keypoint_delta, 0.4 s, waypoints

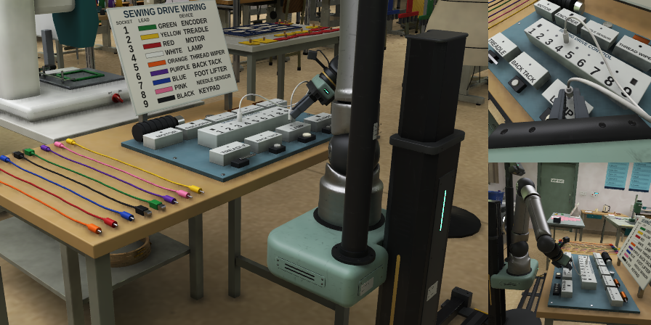R 146 459 1663, -72 70 -4, -5 0 100, 12. Base. Camera 539, 0 34 94, 100 -1 0

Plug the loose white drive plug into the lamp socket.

R501508497499499512501499488
